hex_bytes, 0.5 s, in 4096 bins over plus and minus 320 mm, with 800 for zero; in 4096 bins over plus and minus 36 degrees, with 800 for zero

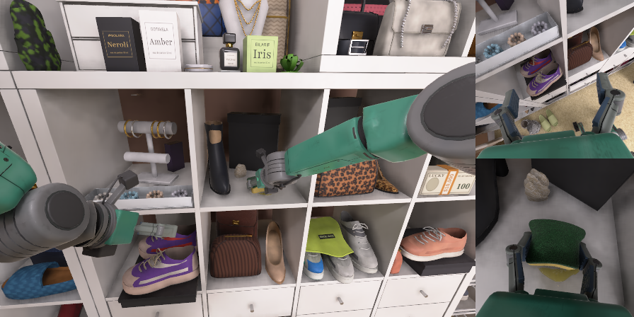R 82 332 633, -13 61 78, 99 0 17, 72. L -200 290 356, 16 65 75, 98 0 -21, 116. Base. Head 2 20. Camera 581, 0 35 94, 100 0 0

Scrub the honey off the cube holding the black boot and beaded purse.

7D97FA7DA800800800657801802801800800800000800800800800800
